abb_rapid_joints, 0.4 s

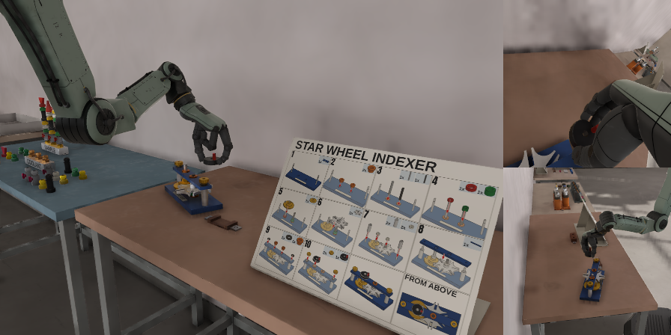R joints -40 16 93 -39 -106 79, 545 228 156, 0 0 -100, 63 -78 0, 44, tips 19 24 149, 31 88 150, 7 88 150, -13 52 68. Torso joints 825. Base. Camera 80 -820 442, 48 84 -27, 87 -50 -1
MoveAbsJ [-40.0,16.2,93.0,-38.8,-105.9,78.9], vmax, fine, tool0;
g_MoveTo 44.3;
Set_thumb [18.8,24.4,148.5];
Set_index [30.6,87.8,150.1];
Set_middle [7.5,87.9,150.1];
Set_ring [-13.3,52.2,67.6];
Set_torso [825.1];
Set_base [0.0,0.0,0.0];

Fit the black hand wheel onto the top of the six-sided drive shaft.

MoveAbsJ [-42.6,17.0,92.0,-39.0,-106.9,80.8], vmax, fine, tool0;
g_MoveTo 29.3;
Set_thumb [20.5,41.1,145.5];
Set_index [29.6,79.3,148.0];
Set_middle [7.3,78.5,147.7];
Set_ring [-13.3,52.3,67.6];
